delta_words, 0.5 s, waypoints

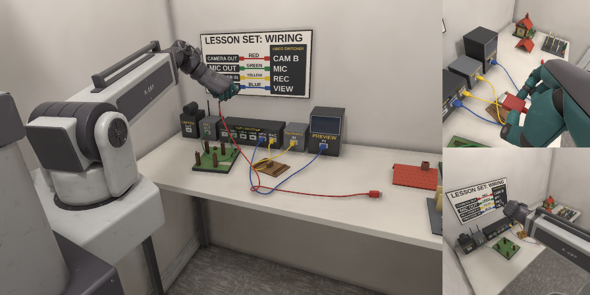R -8 314 1067, 16 90 41, 92 2 -39, 1, tips 18 32 104, 18 63 104, 7 33 70, -8 29 64, -17 31 56. Base. Camera 596, -3 43 90, 100 8 0

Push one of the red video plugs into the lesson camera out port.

R left 52 up 1 away 27 ccw 7 tipleft 1 close 1t501514492i502488494m500500500r500500499l500500500 B500500500
